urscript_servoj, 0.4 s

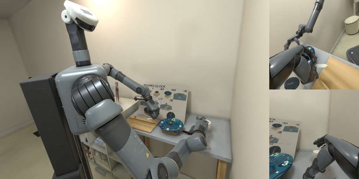R joints 20 24 -46 73 0 13 64, 626 1 77, 29 75 -60, 79 16 59, 96, tips 17 -13 122, 29 104 124, 6 107 125, -18 107 121. L joints 39 85 -70 126 92 -31 -36, 428 202 84, 1 0 -100, -27 96 0, 2, tips 17 -32 107, 25 -56 109, 6 -45 65, -13 -42 58. Torso joints 777. Base. Camera 105 -595 592, 24 92 -30, 95 -28 -11
servoj([0.3457, 0.4177, -0.7947, 1.2665, 0.0019, 0.2286, 1.1230]) # right
rq_move(0) # right
set_thumb([0.017, -0.013, 0.122]) # right
set_index([0.029, 0.104, 0.124]) # right
set_middle([0.006, 0.107, 0.125]) # right
set_ring([-0.018, 0.107, 0.121]) # right
servoj([0.6785, 1.4833, -1.2156, 2.1989, 1.6005, -0.5324, -0.6342]) # left
rq_move(251) # left
set_thumb([0.017, -0.032, 0.107]) # left
set_index([0.025, -0.056, 0.109]) # left
set_middle([0.006, -0.045, 0.065]) # left
set_ring([-0.013, -0.042, 0.058]) # left
set_torso([0.777])
set_base([0.000, 0.000, 0.0000])

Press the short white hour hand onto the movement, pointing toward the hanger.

servoj([0.3465, 0.4191, -0.7955, 1.2653, 0.0031, 0.2315, 1.1244]) # right
set_index([0.029, 0.106, 0.124]) # right
servoj([0.8576, 1.1561, -1.1345, 1.8498, 1.9539, -1.1377, -1.3903]) # left
rq_move(255) # left
set_thumb([0.018, -0.037, 0.106]) # left
set_index([0.025, -0.052, 0.107]) # left
set_ring([-0.013, -0.041, 0.059]) # left
set_base([0.000, 0.000, -0.0005])
